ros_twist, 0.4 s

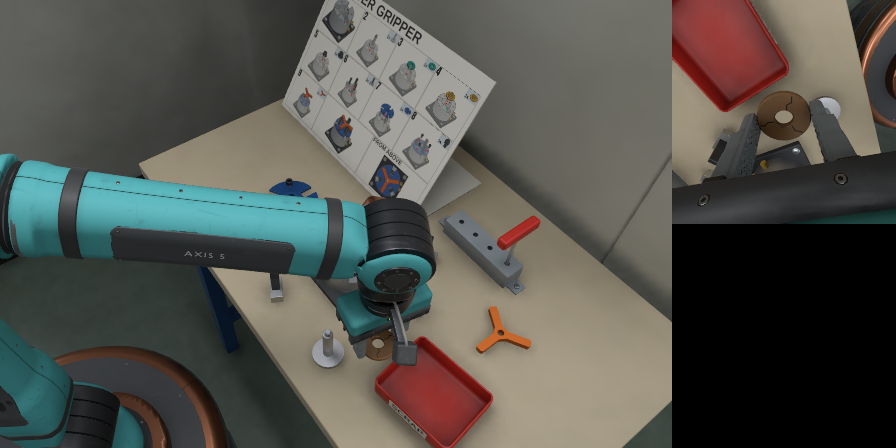R 539 -205 111, -1 1 -100, -100 2 1, 48. Camera 324 -507 840, 27 55 -79, 90 -44 0

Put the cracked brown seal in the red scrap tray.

twist: {linear: {x: 0.106, y: -0.128, z: -0.102}, angular: {x: 0.00, y: 0.01, z: -1.51}}
gripper: {position: 0.038}
